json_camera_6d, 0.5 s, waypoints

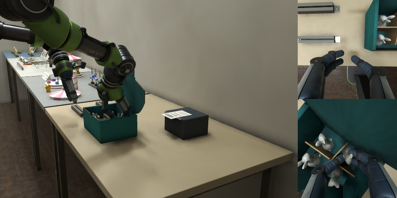R -107 71 1014, 21 84 49, 94 -3 -34, 6, tips 0 -12 145, 12 10 146, -12 12 146. L -295 -4 1104, 18 90 39, 41 29 -86, 17, tips 0 18 145, 12 -16 146, -12 -16 146. Base. Camera 382, 0 -97 -25
{"right": {"position": [-0.107, 0.071, 1.014], "rotation": [0.273, -0.536, 0.799, 0.939, -0.032, -0.342], "gripper": 0.006, "thumb": [0.000, -0.012, 0.145], "index": [0.012, 0.010, 0.146], "middle": [-0.012, 0.012, 0.146]}, "left": {"position": [-0.295, -0.004, 1.104], "rotation": [0.892, -0.319, 0.319, 0.413, 0.291, -0.863], "gripper": 0.017, "thumb": [0.000, 0.018, 0.145], "index": [0.012, -0.016, 0.146], "middle": [-0.012, -0.016, 0.146]}, "base": [0.000, 0.000, 0.000]}

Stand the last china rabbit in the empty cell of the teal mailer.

{"right": {"position": [-0.105, 0.076, 1.016], "rotation": [0.274, -0.535, 0.799, 0.939, -0.031, -0.342], "gripper": 0.000, "thumb": [0.000, -0.006, 0.142], "index": [0.012, 0.007, 0.145], "middle": [-0.012, 0.006, 0.144]}, "left": {"position": [-0.291, -0.007, 1.106], "rotation": [0.897, -0.327, 0.297, 0.394, 0.286, -0.874], "gripper": 0.017, "thumb": [0.000, 0.018, 0.145], "index": [0.012, -0.017, 0.146], "middle": [-0.012, -0.017, 0.146]}, "base": [0.000, 0.000, 0.000]}
